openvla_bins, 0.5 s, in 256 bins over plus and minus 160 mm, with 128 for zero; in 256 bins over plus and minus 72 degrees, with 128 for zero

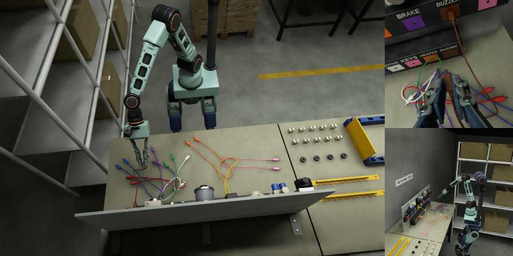R -223 151 1027, 9 94 32, -100 10 -1, 13. Base. Camera 1164, -3 -53 -85

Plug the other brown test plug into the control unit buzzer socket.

130 211 137 129 128 128 0 128 128 128
